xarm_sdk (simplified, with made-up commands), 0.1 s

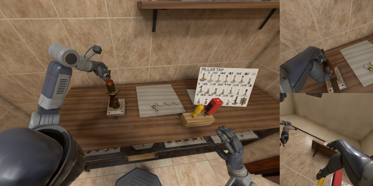R 377 -236 175, 70 71 7, -12 2 99, 96, tips 15 -12 123, 21 106 124, 4 106 125, -13 107 122, -28 104 102. L 487 342 299, 19 -36 -92, -90 -43 -1, 12, tips 18 -28 107, 18 -65 108, 6 -45 63, -10 -43 56, -22 -42 51. Base. Head 18 44. Camera 110 27 614, 68 22 -70, 31 -95 0
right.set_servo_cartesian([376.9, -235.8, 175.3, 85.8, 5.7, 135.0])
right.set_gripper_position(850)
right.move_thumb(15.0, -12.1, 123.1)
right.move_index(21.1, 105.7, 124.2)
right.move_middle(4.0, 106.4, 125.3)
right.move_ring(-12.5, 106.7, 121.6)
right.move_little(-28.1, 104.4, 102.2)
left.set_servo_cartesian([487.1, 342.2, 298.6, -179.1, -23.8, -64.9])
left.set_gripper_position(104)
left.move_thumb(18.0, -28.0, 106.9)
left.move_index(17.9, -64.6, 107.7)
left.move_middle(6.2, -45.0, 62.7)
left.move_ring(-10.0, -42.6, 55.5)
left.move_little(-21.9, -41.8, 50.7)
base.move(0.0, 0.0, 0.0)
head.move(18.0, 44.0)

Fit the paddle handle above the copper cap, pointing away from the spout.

right.set_servo_cartesian([377.2, -236.0, 175.1, 85.8, 5.6, 135.0])
right.move_thumb(14.9, -12.0, 123.1)
right.move_index(21.1, 105.6, 124.3)
right.move_ring(-12.6, 106.7, 121.6)
left.set_servo_cartesian([488.0, 341.5, 290.4, -182.0, -20.9, -63.8])
left.set_gripper_position(0)
left.move_thumb(18.5, -36.2, 103.7)
left.move_index(19.6, -54.9, 102.8)
left.move_middle(6.2, -44.7, 63.1)
left.move_ring(-10.6, -42.1, 55.8)
left.move_little(-21.5, -41.8, 50.6)
base.move(-0.1, 0.1, 0.0)
